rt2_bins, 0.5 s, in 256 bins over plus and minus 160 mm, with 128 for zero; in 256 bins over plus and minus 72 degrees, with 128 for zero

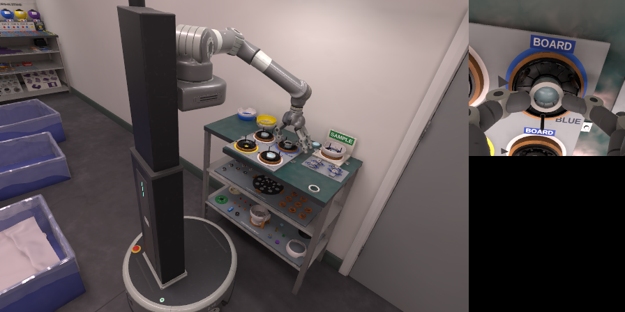R 584 -84 43, 0 0 -100, 28 -96 0, 37, tips 0 -32 158, 30 111 167, 0 28 160, -30 111 168. Base. Camera -406 -824 674, 55 65 -53, 79 -60 9

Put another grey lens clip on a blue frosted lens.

0 128 128 121 128 128 128 217 128 128 128 128 128 128 128 128 128 128 128 128 128 128 128
